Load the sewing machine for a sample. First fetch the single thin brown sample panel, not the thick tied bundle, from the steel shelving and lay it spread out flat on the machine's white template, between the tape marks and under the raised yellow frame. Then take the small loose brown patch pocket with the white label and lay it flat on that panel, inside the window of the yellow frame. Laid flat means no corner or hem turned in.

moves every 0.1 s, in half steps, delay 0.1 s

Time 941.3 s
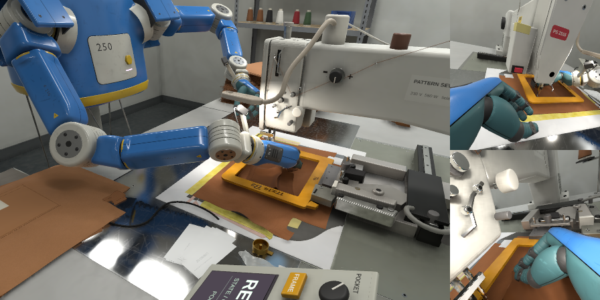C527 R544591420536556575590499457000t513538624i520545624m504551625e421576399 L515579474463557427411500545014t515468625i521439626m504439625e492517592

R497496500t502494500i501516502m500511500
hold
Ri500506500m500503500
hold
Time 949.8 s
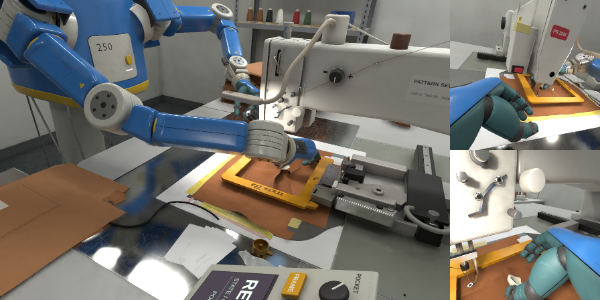C527 R545589418501571571598487512052t515512624i521579625m504579625e441556399 L516579474463557427411500545014t515468625i521439626m504439625e492517592

R471486460523532510500t500504500i500499500
R471488460523534510500t500505500i500497500
R469488458522534511500t500500501i500499500
R470484455517534512500t500504500i500496500m500498500e441530468
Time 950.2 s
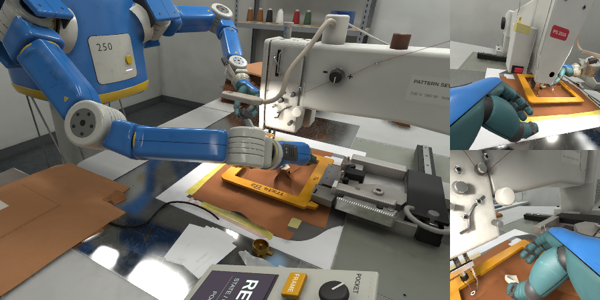C527 R541586411513560579599493489046t515516624i521577625m504577625e429566394 L515579474463557427411500545014t515468625i521439626m504439625e492517592

R465474443504532512500i500497500m500497500
R462466433492530509500t500505500i500497500m500498500
R463460430483526508500t500504500i500497500m500496500
R466464435481522508500m500499500
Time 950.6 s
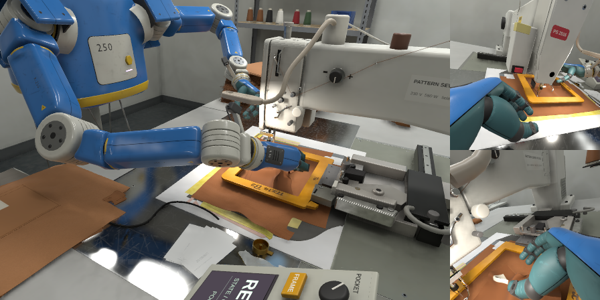C527 R535582399526560576595500468040t515519624i521574625m504575625e418567386 L515579474463557427411500545014t515468625i521439626m504439625e492517592

R473470447482516506500t500508498i500494499m500497499
R483478465488510504500t500502500i500498500m500499500
R491488482494504502500t500507499i500495500m500497500
Rt500500501i500500501m500500501
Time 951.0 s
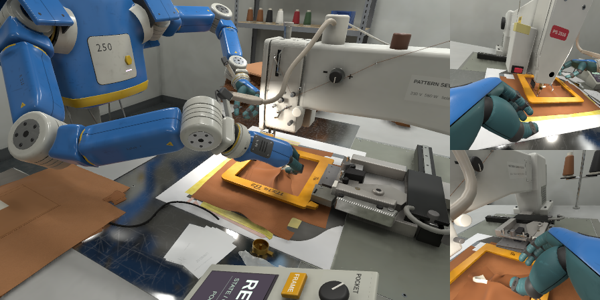C527 R530577390530569566591500458031t516525624i521569625m504572625e413565381 L515579474463557427411500545014t515468625i521439626m504439625e492517592

Rt500507499i500495499m500497500
Rt500497501i500502500m500499500
hold
hold
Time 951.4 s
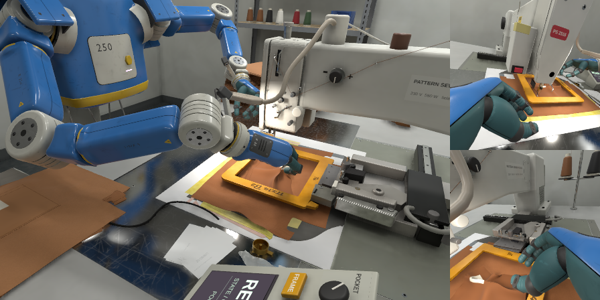C527 R530577389530569566591500459027t516527624i521567625m504570625e413564381 L515579474463557427411500545014t515468625i521439626m504439625e492517592

R502502512502496499500i500502500
R504510525502492499500i500501500m500499500
R512520544506484498500
R518528558508476497500
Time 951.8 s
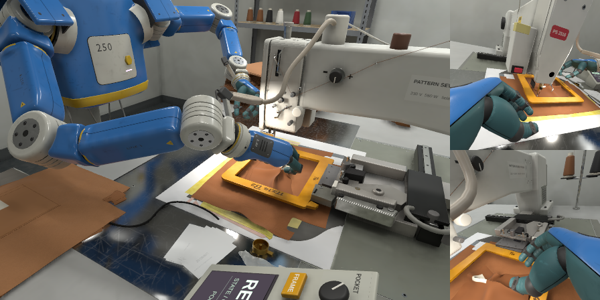C527 R531579393528568568592500462031t515524625i521570625m504570625e415565382 L515579474463557427411500545014t515468625i521439626m504439625e492517592

R519532566505470493500i500499500
R517530563500466490500i500500501m500501500
R512524554494462487500i500500501
R509516544490462485500t500499500i500501500
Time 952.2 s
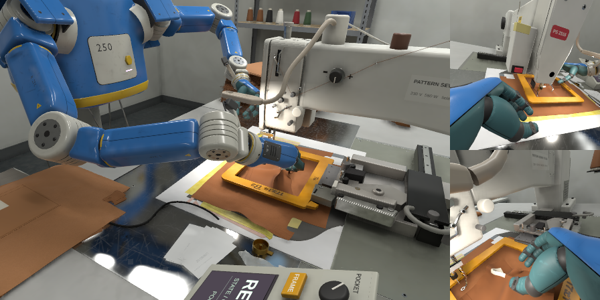C527 R535585405516566574598496481031t515524625i521570626m504570625e423566389 L515579474463557427411500545014t515468625i521439626m504439625e492517592

R507512538489462483500
R505512535488464484500
R504514530483470488500
R501516524478478492500
